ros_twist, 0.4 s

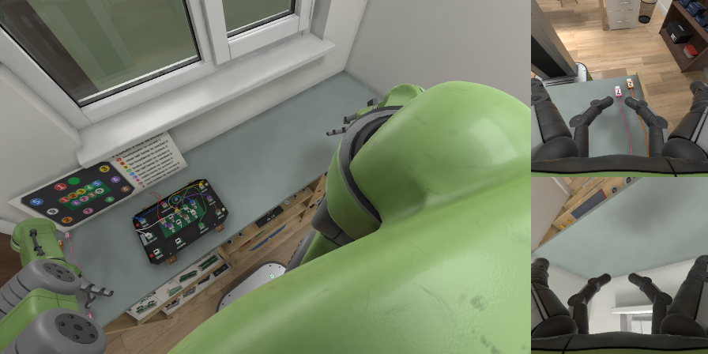R 323 -621 209, 44 -24 -87, 48 88 0, 126, tips 18 -98 131, 18 104 128, -18 21 146, -18 -22 147. L 387 423 52, -80 16 -58, 20 98 0, 126, tips 18 98 131, 18 -104 128, -18 -17 146, -18 16 147. Base. Camera 86 -40 794, 39 -29 -87, -60 -80 0

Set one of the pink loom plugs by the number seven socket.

right_twist: {linear: {x: 0.000, y: 0.000, z: 0.000}, angular: {x: 0.00, y: 0.00, z: 0.00}}
right_gripper: {position: 0.126}
right_thumb: {thumb_x: 0.000, thumb_y: 0.000, thumb_z: 0.000}
right_index: {index_x: 0.000, index_y: 0.000, index_z: 0.000}
right_middle: {middle_x: 0.000, middle_y: 0.000, middle_z: 0.000}
right_ring: {ring_x: 0.000, ring_y: 0.000, ring_z: 0.000}
left_twist: {linear: {x: -0.001, y: -0.002, z: -0.005}, angular: {x: 0.00, y: 0.00, z: -0.07}}
left_gripper: {position: 0.126}
left_thumb: {thumb_x: 0.000, thumb_y: 0.000, thumb_z: 0.000}
left_index: {index_x: 0.000, index_y: 0.000, index_z: 0.000}
left_middle: {middle_x: 0.000, middle_y: 0.000, middle_z: 0.000}
left_ring: {ring_x: 0.000, ring_y: 0.000, ring_z: 0.000}
cmd_vel: {linear: {x: 0.000, y: 0.000}, angular: {z: 0.000}}
